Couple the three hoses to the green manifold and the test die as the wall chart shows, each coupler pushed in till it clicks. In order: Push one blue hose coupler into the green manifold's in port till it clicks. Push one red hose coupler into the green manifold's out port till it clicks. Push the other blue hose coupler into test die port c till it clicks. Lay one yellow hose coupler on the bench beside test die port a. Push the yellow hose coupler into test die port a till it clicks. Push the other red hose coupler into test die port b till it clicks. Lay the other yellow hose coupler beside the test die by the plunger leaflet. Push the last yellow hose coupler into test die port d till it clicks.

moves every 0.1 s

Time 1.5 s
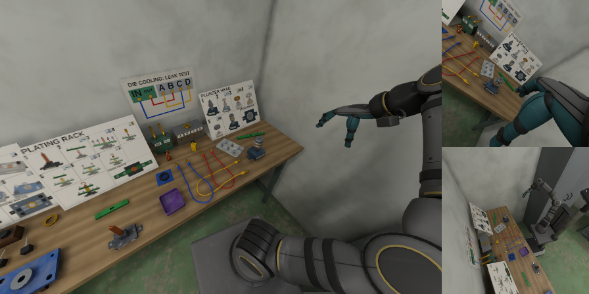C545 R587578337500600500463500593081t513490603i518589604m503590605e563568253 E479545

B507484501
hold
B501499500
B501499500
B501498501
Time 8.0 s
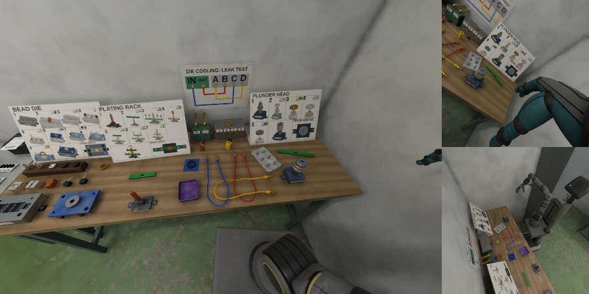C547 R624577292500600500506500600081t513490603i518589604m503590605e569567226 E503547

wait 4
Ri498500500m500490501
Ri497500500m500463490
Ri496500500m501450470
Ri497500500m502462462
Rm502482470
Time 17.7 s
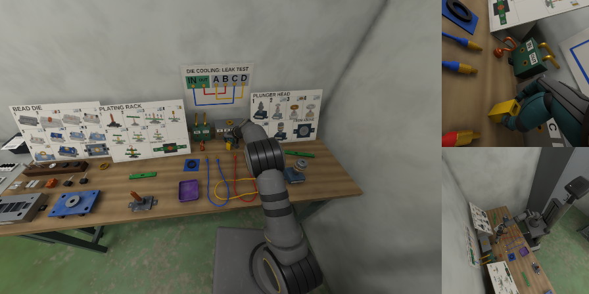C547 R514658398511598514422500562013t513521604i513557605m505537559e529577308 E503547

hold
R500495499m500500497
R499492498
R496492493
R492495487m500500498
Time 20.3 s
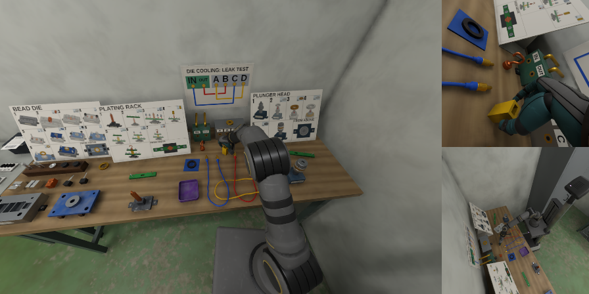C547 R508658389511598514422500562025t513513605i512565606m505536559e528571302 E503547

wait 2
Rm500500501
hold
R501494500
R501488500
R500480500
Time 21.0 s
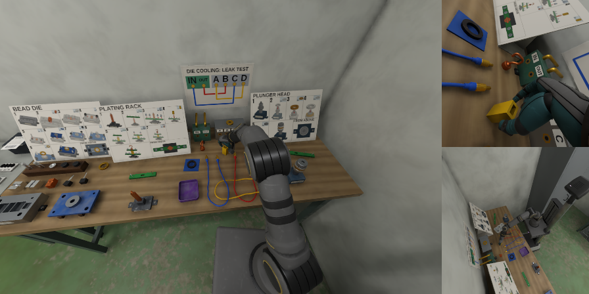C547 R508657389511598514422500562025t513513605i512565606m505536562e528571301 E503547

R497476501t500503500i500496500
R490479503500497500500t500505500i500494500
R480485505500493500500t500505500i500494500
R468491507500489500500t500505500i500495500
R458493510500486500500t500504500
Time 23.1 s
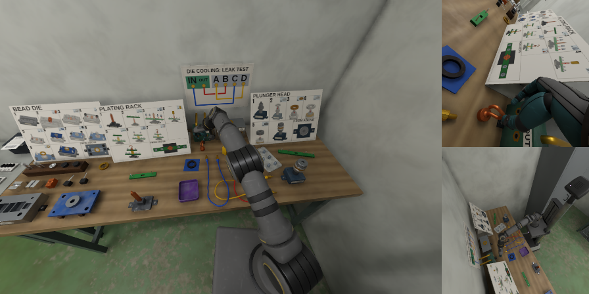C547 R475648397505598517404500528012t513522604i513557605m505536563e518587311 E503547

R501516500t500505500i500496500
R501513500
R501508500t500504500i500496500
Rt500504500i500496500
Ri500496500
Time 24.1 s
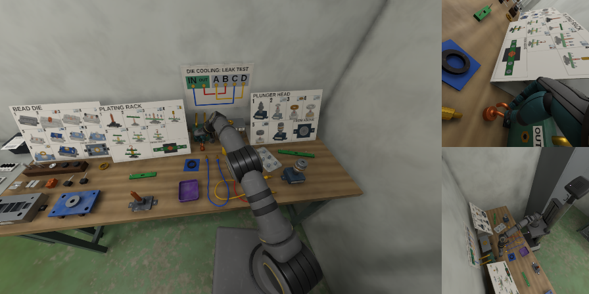C547 R475653397505598517404500528000t513530605i514547606m505536563e518588311 E503547

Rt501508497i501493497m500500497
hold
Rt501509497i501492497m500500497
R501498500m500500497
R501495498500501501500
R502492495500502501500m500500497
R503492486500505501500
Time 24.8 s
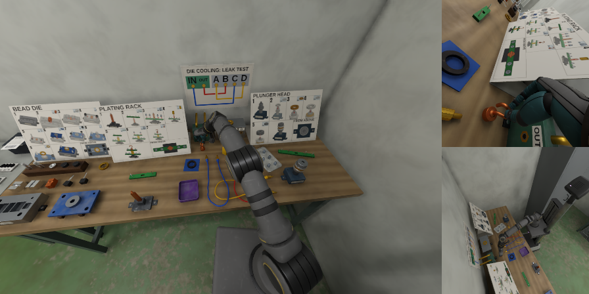C548 R475652397505598517404499529000t513531604i514546605m505537557e518587311 E503547

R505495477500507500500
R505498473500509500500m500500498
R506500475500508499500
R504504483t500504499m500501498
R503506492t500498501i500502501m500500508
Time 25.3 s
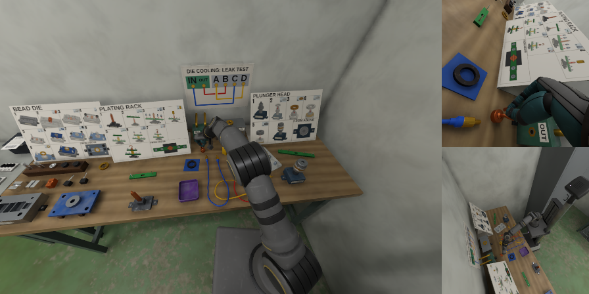C547 R476651387507598517408499540000t513535603i514543604m505537554e519576302 E503547

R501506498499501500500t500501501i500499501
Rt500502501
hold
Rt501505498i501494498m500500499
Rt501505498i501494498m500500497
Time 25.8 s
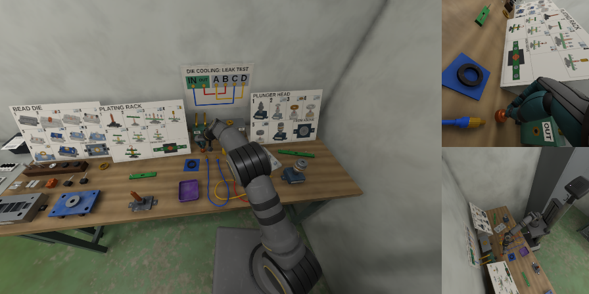C547 R476653387507599516409500540000t513534605i514543606m506537562e518576302 E503547

Rt501505498i501494498
Rm500500497
R501499500
R501495500t500502499i500498499m500500499
R501489500t500494500i499507501m500500502
R501487503500499500500t500488500i499513500m500500504
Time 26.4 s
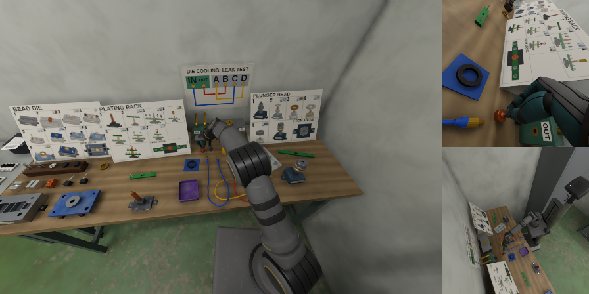C547 R476652387507599516409500540000t512533604i514544606m506537559e519575302 E503547

R501489507499498500500t500488500i499513500
R500494511499497501500t500492500
R500497513498497501500
R500500514498496501500i500501500
R501502514499496501500
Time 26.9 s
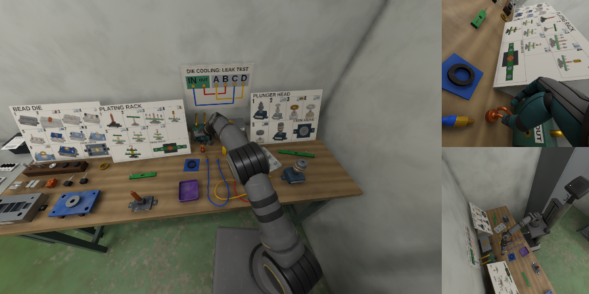C547 R476649391506599514407500537012t513522604i513557606m506537563e519579305 E503547

R501507511499497501500
R500512508
R501516504500499500500
R501516502500499500500
R501511500
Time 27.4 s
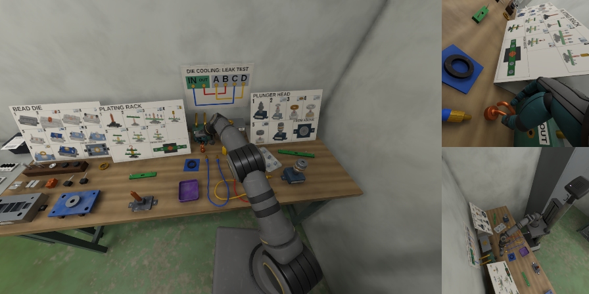C547 R476654394505599513406500534012t513522604i513557606m506537563e519585310 E503547

hold
hold
R501500500t500502500i500497500
Rt500505500i500495500
Ri500494500
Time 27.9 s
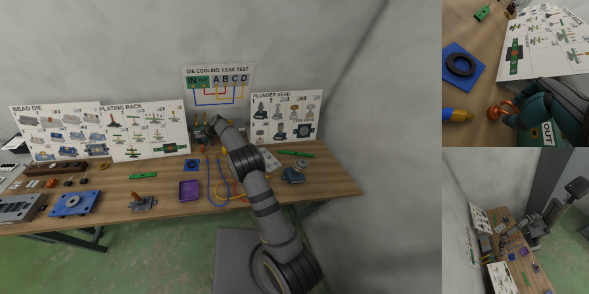C547 R476656394505599513406500533008t513525604i513553606m506537563e519586310 E503547

Rt500505500i500494500
Rt500504500i500494500
Rt500504500i501494500
Rt500504500i501494500
Rt500504500i501494499
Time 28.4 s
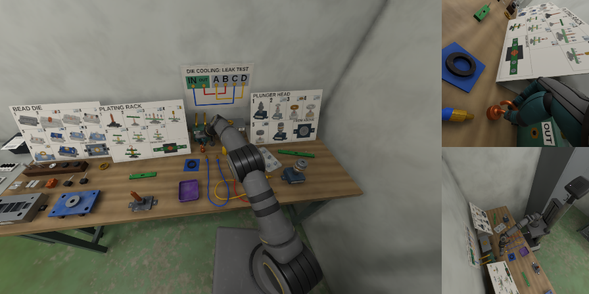C547 R476656394505599513406500533000t513531604i514545606m506537563e519586310 E503547

Rt500504500
Rt500505500
Rt500505500i500499500
Rt500504499i500496499
Rt501508496i502490496m500500498
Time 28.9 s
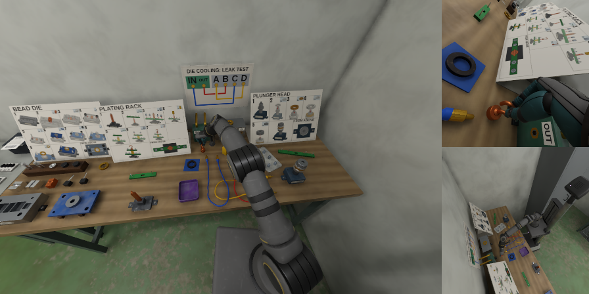C547 R476656394505599513406500533000t513534605i514544606m506537562e519586310 E503547

Rt501511495i502486494m500500497
hold
Rt501512496m500500497
Rm500500497
hold
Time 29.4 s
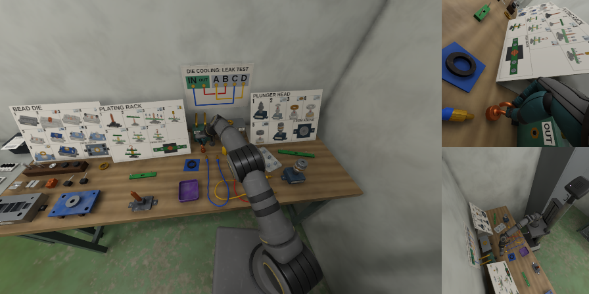C547 R476656394505599513406500533000t512534604i514541605m506537558e519586310 E503547

R501498500m500500497
R501494500
R501490499m500500497
R501489495500502500500
R502492489500504500500m500500498
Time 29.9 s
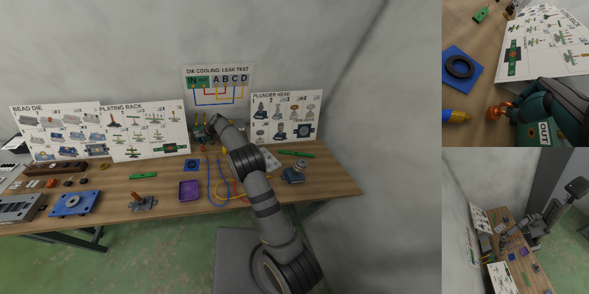C548 R476653393505599513406500535000t512534604i514541605m506537554e519584309 E503547

R502495484500505500500m500501498
R502498482500506500500
R502501485500505500500
R502504489500504500500
R501507494
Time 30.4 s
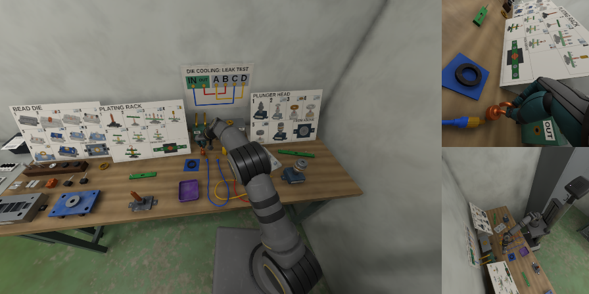C547 R477654387506599513409500541000t512534604i514541605m506538552e519577304 E503547

R501508498
R501506500
hold
R501500500
hold
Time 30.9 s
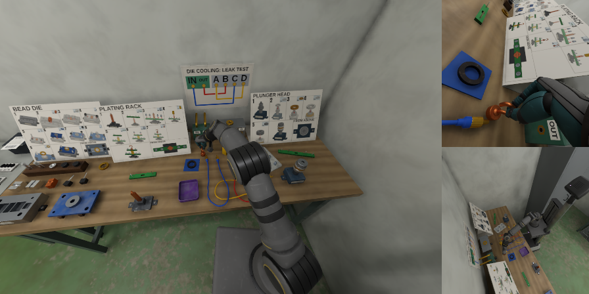C547 R477656387506599513409500542000t512534604i514541605m506538552e519577304 E503547

hold
Rt501506498i501494498
Rt500501500i500499500
Rt500499500i500501500
Rt500498500i500501499
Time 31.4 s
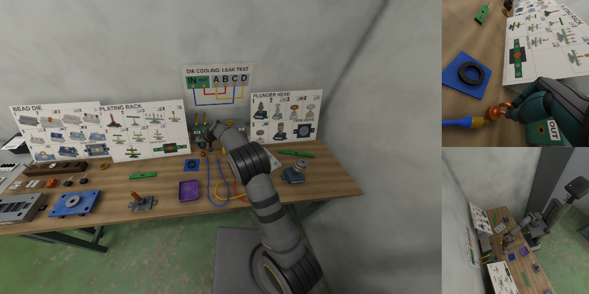C547 R477656387506599513409500542000t512532605i514543605m506538552e519577304 E503547

Rt500498499i500501499
Rt500499499i499503499
Rt501493499i499513499m500499503
Rt501490500i499517498m500499506
Rt501492500i499513500m500499505
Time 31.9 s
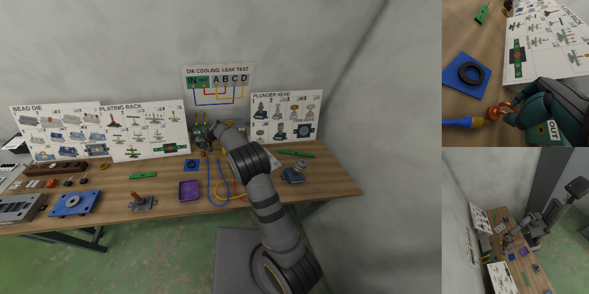C547 R477656387506599513409500542009t512524604i513554604m506537556e519577304 E503547

Ri499506501
R501499499500499500500m500500505
R500498496501498500500
R500497492502495500500
R499496487504492500500
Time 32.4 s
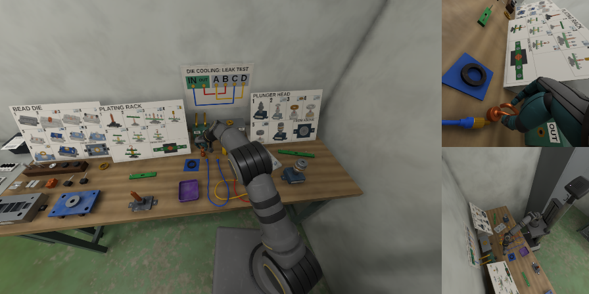C547 R476655385506599515408500538013t513522604i513558605m506536562e519576303 E503547

R498495483505489500500
R498494481506488499500e505486489
R500495482507487499500e506488490
R504498485507486499500
R508500487508484499500
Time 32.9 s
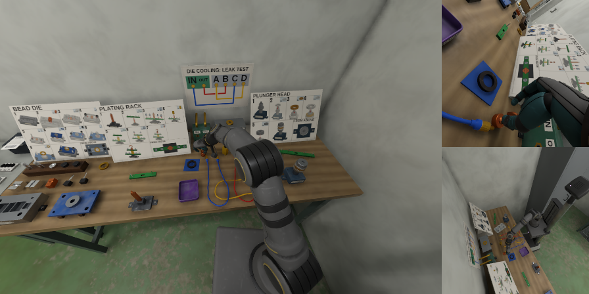C547 R476654379503597526402498520013t513522604i513557605m506536562e523571299 E503547

R512501488509482499500
R513502489509481499500
R514503489509481499500
R513503491509482499500
R512502492508484499500
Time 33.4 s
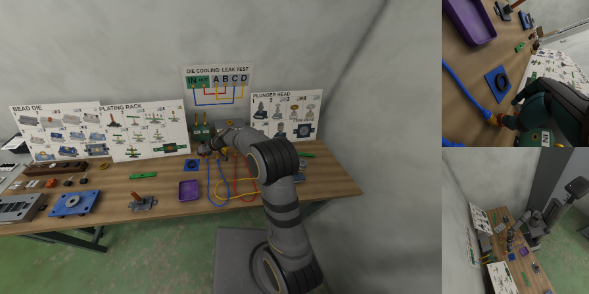C547 R481655374495592539400498491013t513522604i513557605m506536562e529568299 E503547

R510502493506487499500
R507501495504491500500
R505501497502494500500
R503500499
hold
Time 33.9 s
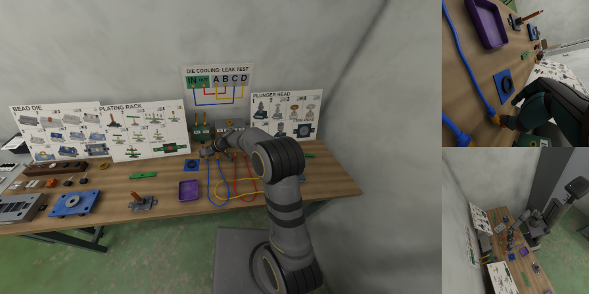C547 R483655373491590543402500480013t513522604i513557605m506536562e532567299 E503547

hold
R501504500
R501509500
R501516501
R501520501500499500500
R501522501
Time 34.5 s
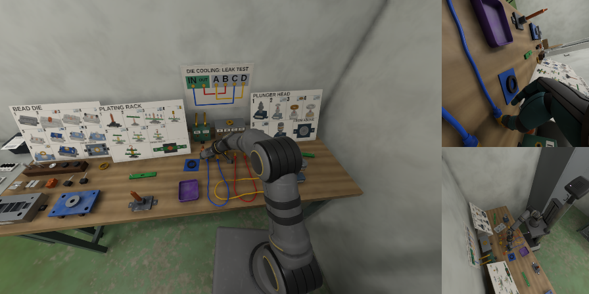C547 R483660373491590543402500480013t513522604i513557605m506536562e532569301 E503547

R502520500t500502500i500498500
R501516500t500504500i500496500
R501513500
R501508500t500503500i500496500
R501504500t500503500i501496500
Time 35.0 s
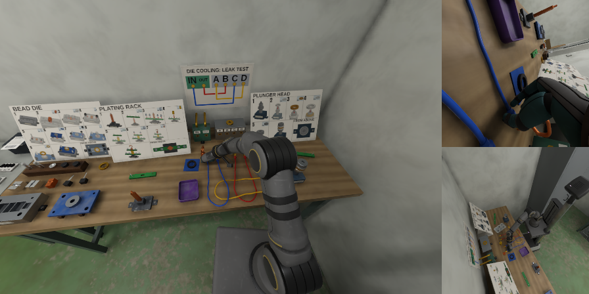C547 R483667373491590543402500479007t513525604i513554605m506536562e532573305 E503547

Ri501496500
Rt500503500i501495500
Rt500503500i501495500
Ri501494500
Rt500503501i501493500
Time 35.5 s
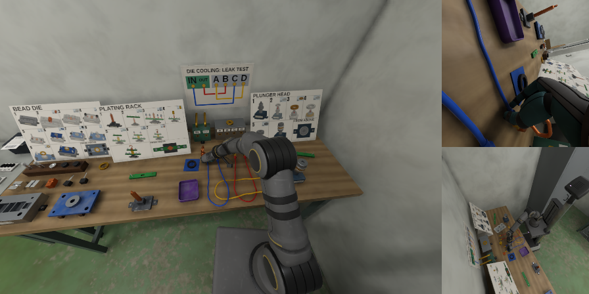C547 R483667373491590543402500479002t513529604i513550606m506537562e532573305 E503547

Rt500503500i501492499
Rt500502500
Rt500503498i501492497
Rt501507497i502489496m500500497
Rt500509497i502488496
